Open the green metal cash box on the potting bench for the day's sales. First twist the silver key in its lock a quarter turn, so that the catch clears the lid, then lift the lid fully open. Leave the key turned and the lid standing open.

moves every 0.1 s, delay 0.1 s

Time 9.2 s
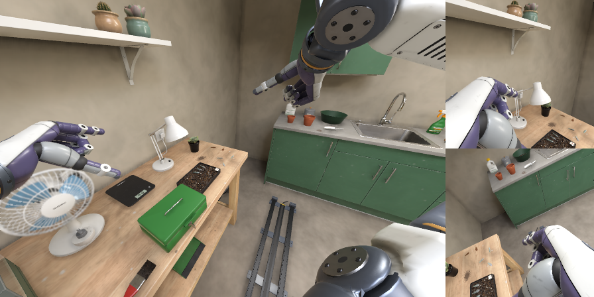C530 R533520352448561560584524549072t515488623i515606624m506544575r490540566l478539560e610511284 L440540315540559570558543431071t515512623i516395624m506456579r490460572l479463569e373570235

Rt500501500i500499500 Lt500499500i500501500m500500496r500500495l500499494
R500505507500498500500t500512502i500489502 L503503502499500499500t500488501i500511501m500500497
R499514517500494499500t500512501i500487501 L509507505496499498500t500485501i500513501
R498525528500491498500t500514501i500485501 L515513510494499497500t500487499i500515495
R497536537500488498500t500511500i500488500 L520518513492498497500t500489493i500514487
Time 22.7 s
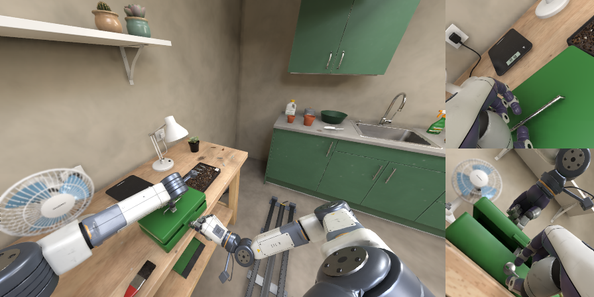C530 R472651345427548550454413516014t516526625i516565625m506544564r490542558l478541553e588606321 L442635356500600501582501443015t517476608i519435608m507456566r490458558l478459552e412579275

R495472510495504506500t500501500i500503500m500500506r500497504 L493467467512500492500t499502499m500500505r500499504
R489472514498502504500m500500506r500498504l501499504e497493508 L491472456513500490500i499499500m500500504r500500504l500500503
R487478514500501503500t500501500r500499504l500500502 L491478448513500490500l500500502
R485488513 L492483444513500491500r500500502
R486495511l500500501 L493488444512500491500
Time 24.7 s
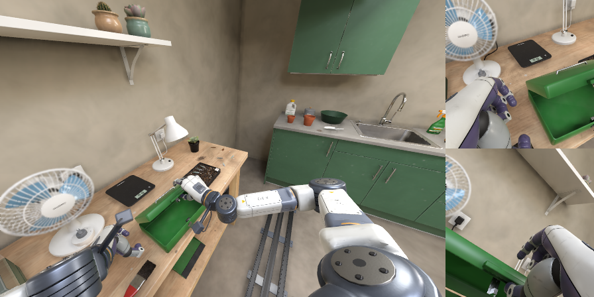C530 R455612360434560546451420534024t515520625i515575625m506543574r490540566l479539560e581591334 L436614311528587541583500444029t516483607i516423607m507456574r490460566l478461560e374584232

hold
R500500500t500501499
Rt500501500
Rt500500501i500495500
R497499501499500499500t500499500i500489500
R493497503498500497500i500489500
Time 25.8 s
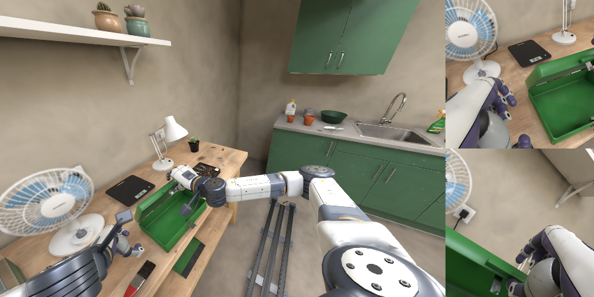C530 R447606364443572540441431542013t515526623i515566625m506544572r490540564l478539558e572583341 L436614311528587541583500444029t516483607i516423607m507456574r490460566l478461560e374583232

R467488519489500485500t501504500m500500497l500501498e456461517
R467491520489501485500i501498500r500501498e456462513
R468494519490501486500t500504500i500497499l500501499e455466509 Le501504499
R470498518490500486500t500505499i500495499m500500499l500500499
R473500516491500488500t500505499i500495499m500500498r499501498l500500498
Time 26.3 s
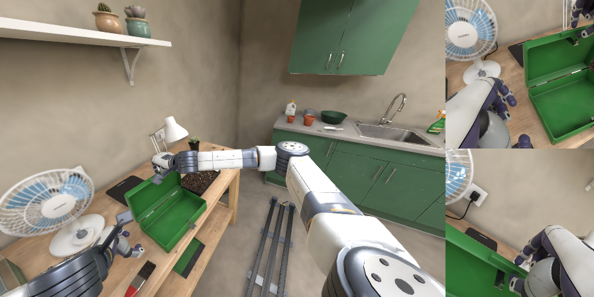C530 R432602374464590525427456552006t515532623i516562624m507544568r490541561l478540555e550566349 L436614311528587541583500444029t516483607i516423607m507456574r490460566l478461560e374584232

R476500514492500490500t500498501i500503501m500500506r500499505l500499504
R480502512494500491500t500501500i500499500m500500505r500499504l501499504
R485502509496500493500t501507498i501493498m500500501r500500501l501500500
R490502506497501495500t501509497i501489497m500500497r500500497
R494502504498501497500t501508498i502491497m500500497r500500497
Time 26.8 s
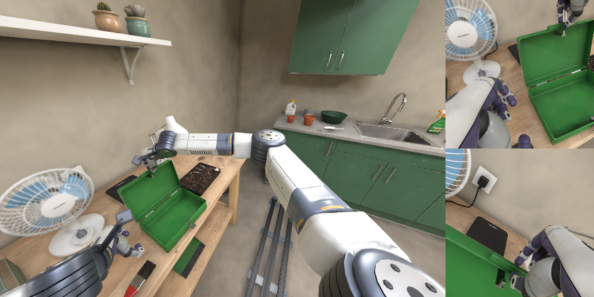C530 R421603380481597513420477556000t516537622i516560624m507543572r490540564l479539558e532558348 L436614311528587541583500444029t516483607i516423607m507456574r490460566l478461560e375585232

R496502502498500498500m500500497r500500497l500500498
R498501501i501492497m500500497l500501498
R499501500500500500500t500507498i501491497m500500497r500501497l500501498
Rm500500497l500501498
Ri501492498m500500497r500501498l500501498
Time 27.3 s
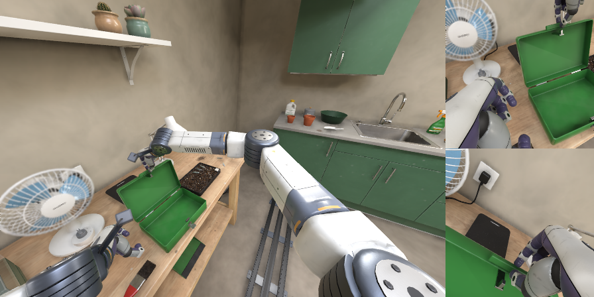C530 R419603381485598511420481557000t516539622i516558624m507543566r490541559l479541554e528558348 L436614311528587541583500444029t516483607i516423607m507456574r490460566l478461560e374585232

R499501500t501505498i501493498m500501498r499501498l500501498
R499500500t500503499i500496499m500501500r500500499l500500499
R499499501t501500500i500500499m500500502r500499501l500499501
R498495501t500498500i500502500
R497488502t500496500i500504500r500500501
R501480499501500501500t500487501i500512501m500500502r500500502l500500502e503489500
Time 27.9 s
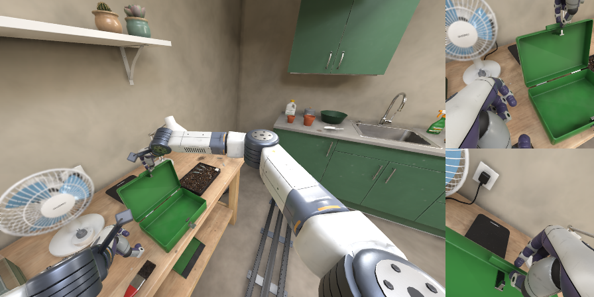C530 R419602381485598511420481557000t516537623i516559624m507544565r490541558l478541552e528558348 L436614311528587541583500444029t516483607i516423607m507456574r490460566l478461560e374585232

R509475495502500503500t500476501i500519501m500498504l501499504e514487502
R516472492503500505500i499516501m499500506r500501504l500500503e523488503
R518471491504500505500t499488501i499510501m499500506r500500504l500500503e526489502
R524477486504500506500r500500504l500500502
R535486478505500508500i500502500
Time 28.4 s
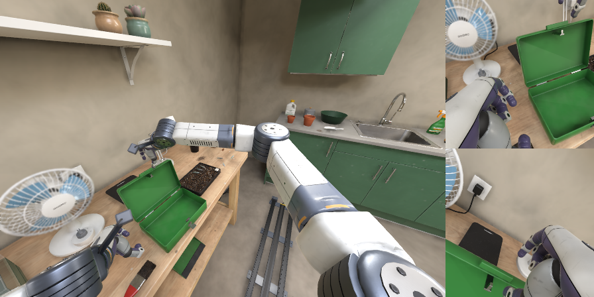C530 R423590379479597515421474556033t515513624i515580625m506543572r490541562l478540556e535552348 L436614311528587541583500444029t516483607i516423607m507456574r490460566l478461560e374585232

R546496473506500509500m500500501r500500502l500500501
R553503472506500509500l500500501
R555507474505500508500r500499501e563513490
R554510475504500506500r500499501l501499502
R551512476504499505500l501499501
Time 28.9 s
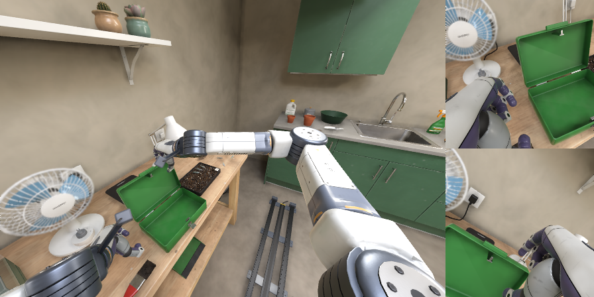C530 R448587366464590526427456552035t515512625i515582625m506543574r490540565l478540558e569557345 L436614311528587541582500443029t516483607i516423607m507456574r490460566l478461560e374584231

R546511478503499504500
R535509484502500503500
R518505492
hold
hold
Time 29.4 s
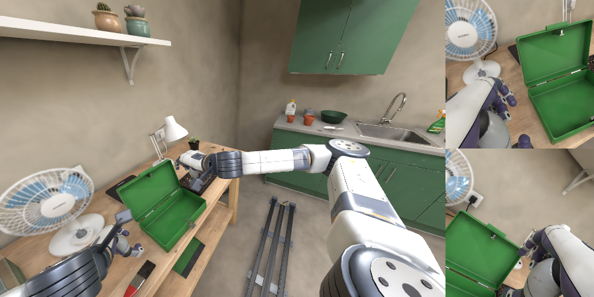C530 R464591358459586530430449550035t515512625i515582625m506543574r490540566l479539559e584562339 L435614311528587541583500443029t516483607i516423607m507456574r490460566l478461560e374585232

hold
hold
hold
hold
hold
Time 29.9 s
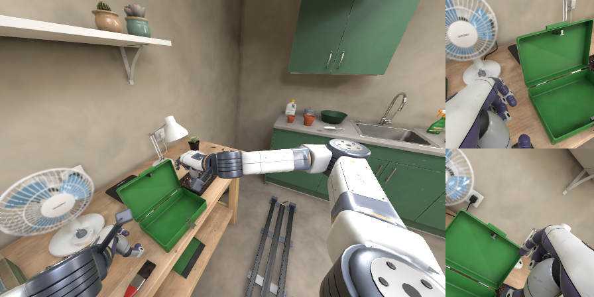C530 R464591358459587529429450550035t515512625i515582625m506543574r490540566l479539559e584561339 L436614311528587541583500444029t516483607i516423607m507456574r490460566l478461560e374584232

hold
hold
hold
hold
hold
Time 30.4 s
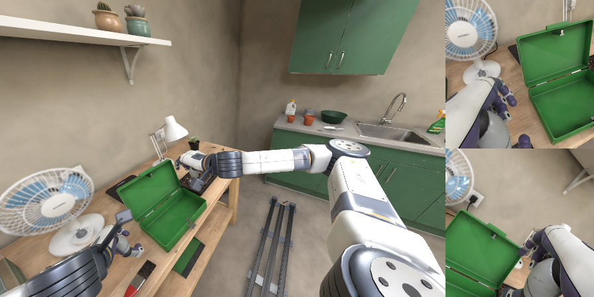C530 R464591358459587529429450550035t515512625i515582625m506543574r490540566l479539559e585561339 L436614311528587541583500444029t516483607i516423607m507456574r490460566l478461560e374584232

hold
hold
hold
hold
hold
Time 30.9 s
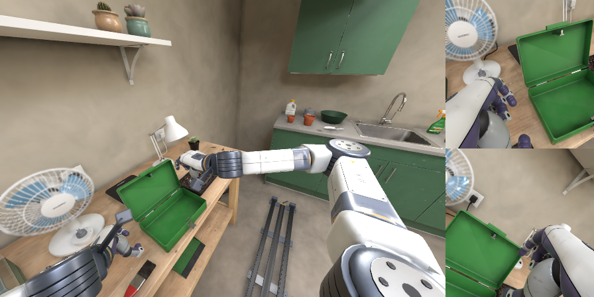C530 R464591358459587529429450550035t515512625i515582625m506543574r490540566l479539559e585561339 L436614311528587541583500444029t516483607i516423607m507456574r490460566l478461560e374584232

done
